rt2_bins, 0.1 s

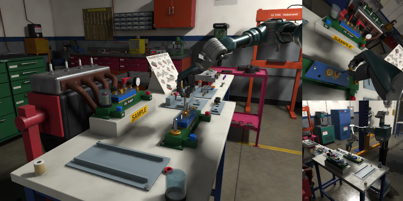R 521 -245 146, 3 -1 -100, 99 -17 3, 5, tips 15 36 124, 24 56 125, 6 57 125, -10 42 59, -22 41 53. Base. Camera 268 651 392, 41 -87 -28, -91 -42 -1

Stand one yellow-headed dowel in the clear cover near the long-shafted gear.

0 129 128 125 127 128 128 255 128 128 128 128 128 128 128 128 128 128 128 128 128 128 128 128 128 128
